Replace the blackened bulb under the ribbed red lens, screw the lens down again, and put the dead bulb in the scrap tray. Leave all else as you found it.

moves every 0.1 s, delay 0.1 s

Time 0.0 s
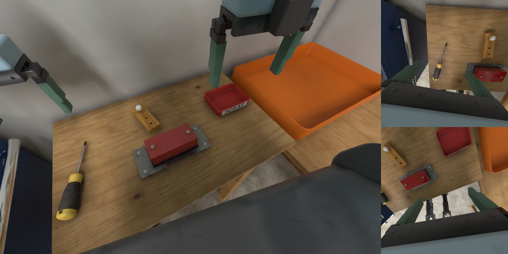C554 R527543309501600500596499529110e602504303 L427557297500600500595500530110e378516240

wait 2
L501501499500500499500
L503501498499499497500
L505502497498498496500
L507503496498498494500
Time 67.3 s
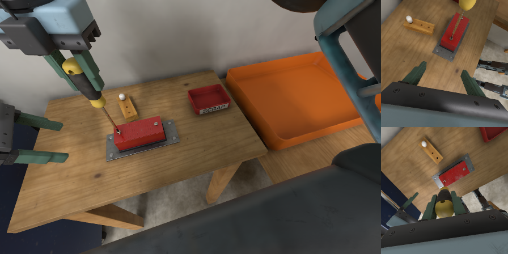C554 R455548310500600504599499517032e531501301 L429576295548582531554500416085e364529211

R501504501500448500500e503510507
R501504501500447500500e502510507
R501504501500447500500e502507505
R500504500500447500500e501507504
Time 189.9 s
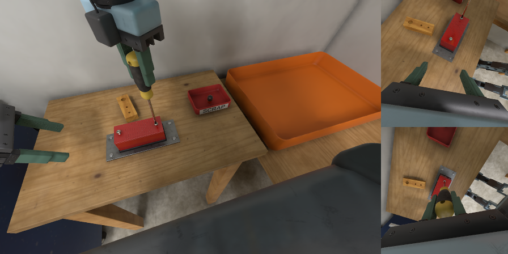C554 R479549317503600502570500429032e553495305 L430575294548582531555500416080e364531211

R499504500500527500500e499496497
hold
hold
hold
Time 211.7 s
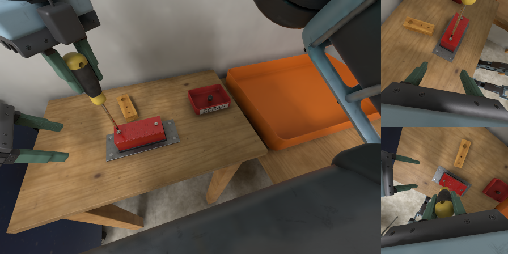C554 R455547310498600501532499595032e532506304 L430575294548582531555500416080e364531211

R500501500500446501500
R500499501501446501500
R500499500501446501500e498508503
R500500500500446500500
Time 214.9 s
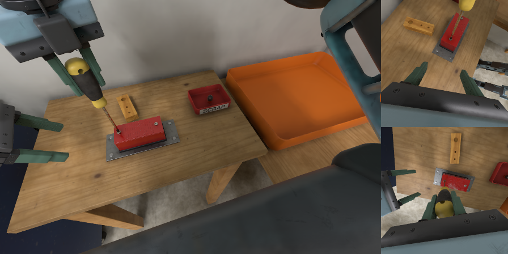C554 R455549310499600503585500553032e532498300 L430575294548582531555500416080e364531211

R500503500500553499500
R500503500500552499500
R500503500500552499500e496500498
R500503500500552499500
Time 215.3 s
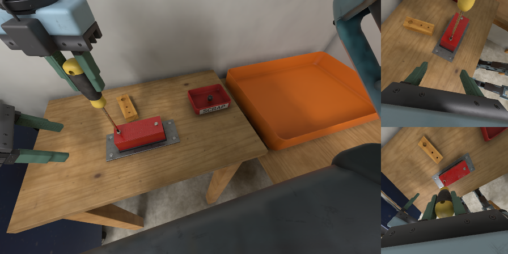C554 R455549310501600503597500477032e530495297 L430575294548582531555500416080e364531211

R500503501500552499500e497505502
R499503501500552499500
R499503501499549499500
R500503500500530499500
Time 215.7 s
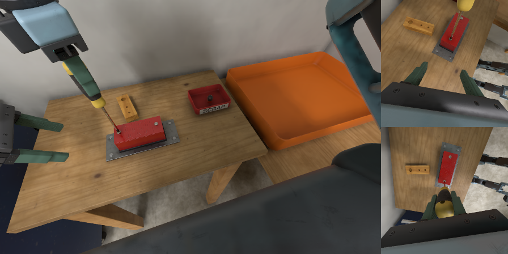C554 R455549310502600501554499416032e529496296 L430575294548582531555500416080e364531211

R500503500501510500500
hold
R500503500500500500500
hold
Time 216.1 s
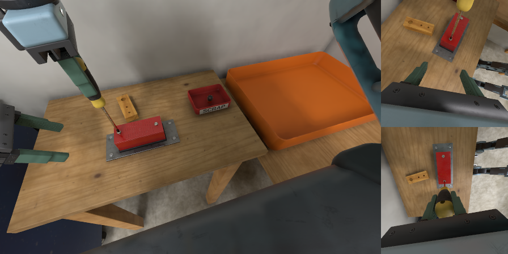C554 R455549310502600501545500411032e529495296 L430575294548582531555500416080e364531211

R499502500
R499498500
R500495500500495500500
R500494500500477500500
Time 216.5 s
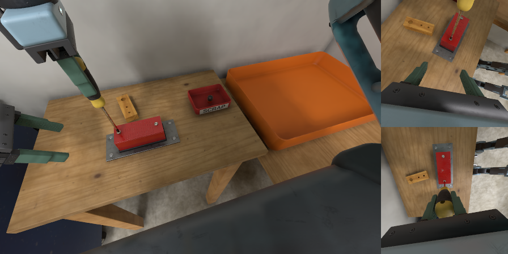C554 R455548310502600501548500412032e529495296 L430575294548582531555500416080e364531211

R500497500500457500500e501505504
R500499500500448501500
R500499499500446501500
R501500499500446501500e503507507
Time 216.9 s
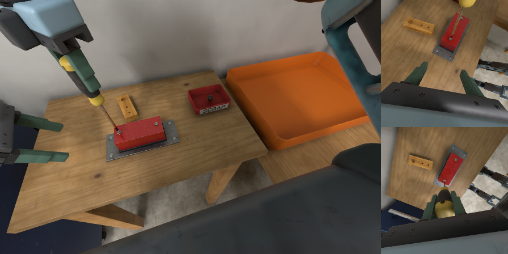C554 R455547309501600502594500466032e530498299 L430575294548582531555500416080e364531211

R501499500500447501500
R501499500500446501500
R501500500501446500500e502509507
R500500500501447500500
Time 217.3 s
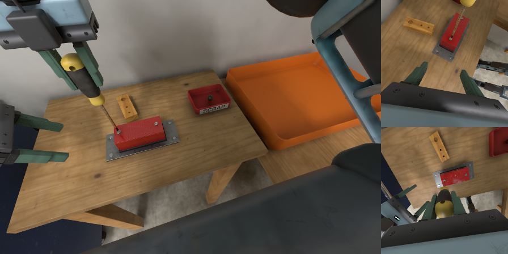C554 R455547309499600503590499544032e532502302 L430575294548582531555500416080e364531211

R500499500500446500500e501509505
R501500501500446500500
R500500501500447501500e501509505
R500500500500446501500
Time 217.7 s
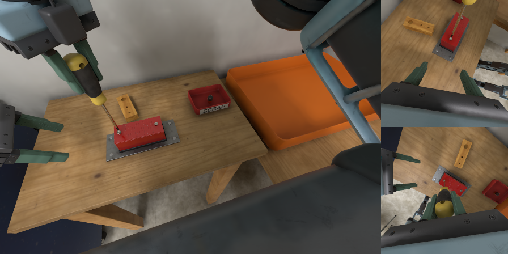C554 R455547310498600501530499596032e532506304 L430575294548582531555500416080e364531211

R500499500500446501500e500507503
R500499500500446501500
R500500500501446500500
R500501501501446500500e497506501
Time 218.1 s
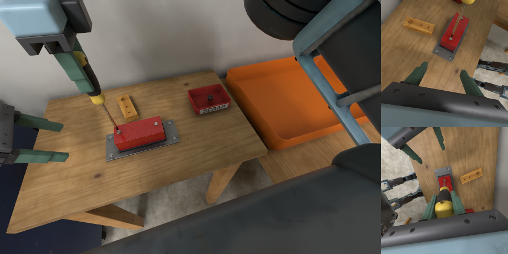C554 R455547310498600499451500587032e531510306 L430575294548582531555500416080e364531211

R500500500501446501500
R500499500500446501500
R500500500500446501500e496507501
R499500501501447501500
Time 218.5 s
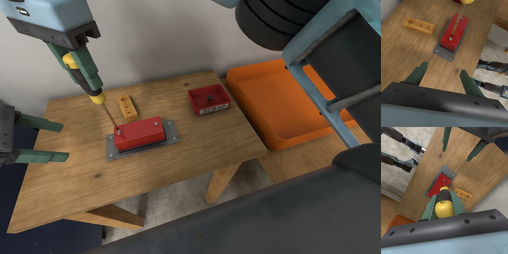C554 R455547310499600498403499524032e530513306 L430575294548582531555500416080e364531211

R500500500501446501500e496504500
R500500499500446500500e496501498
R499500499500450500500e498494496
R499501500501469500500
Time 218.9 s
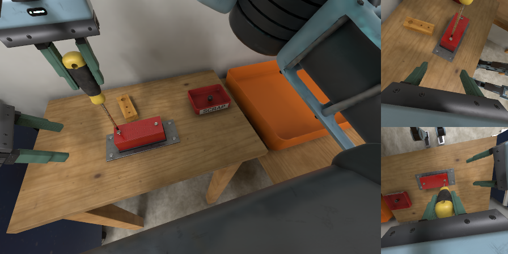C554 R455547309501600497415500448032e528513305 L430575294548582531555500416080e364531211

R500502500
R500505500500505500500
R500506501499517500500
R500504500499532500500e504497501
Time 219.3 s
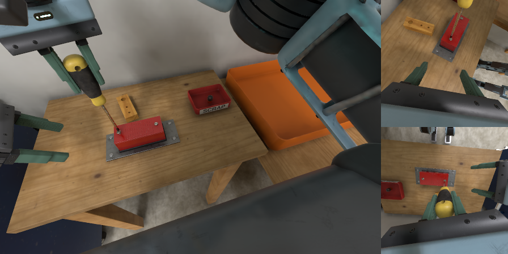C554 R455548310501600498414500450032e529513306 L430575294548582531555500416080e364531211

R500504500500545500500e505495501
R500504500500552500500e505495501
R500504500499553500500e505495501
R500504500499553500500e505495501
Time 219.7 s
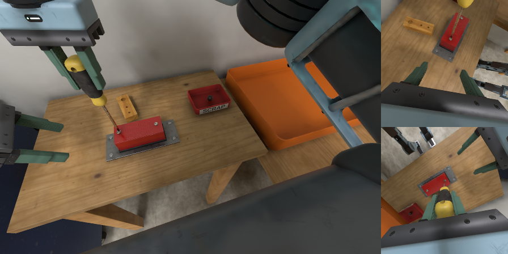C554 R455548310499600498402499519032e531510306 L430575294548582531555500416080e364531211

R499504500500553499500e504495499
R499504500500553499500e503495499
R499505500500553499500e503493498
R500505501500553500500e503491498
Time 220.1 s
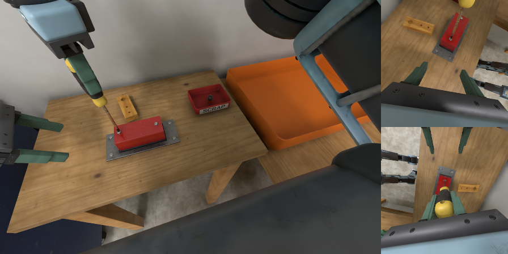C554 R455548309498600499445500583032e532507305 L430575294548582531555500416080e364531211

R500505501500552499500e503492497
R499505501500553499500e501495498
R499505501501553499500
R499505501501553499500
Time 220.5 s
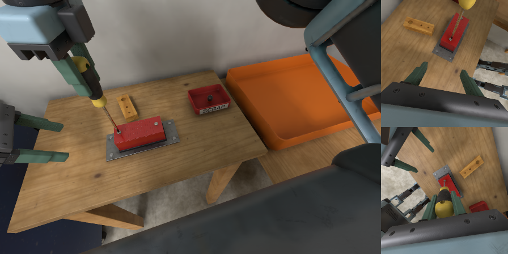C554 R455548309497600500520500598032e533504304 L430575294548582531555500416080e364531211

R500505501501553499500
R500505501500553499500e498491494
R500505501500553498500e497489492
R499505501500553498500e496490492
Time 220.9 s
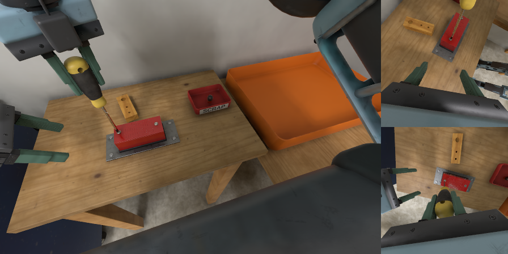C554 R455548309498600501583501555032e532500301 L430575294548582531555500416080e364531211

R500506500501553498500e496491492
R500506500500553498500e496492492
R500506501500553498500e495493492
R500506501500553498500
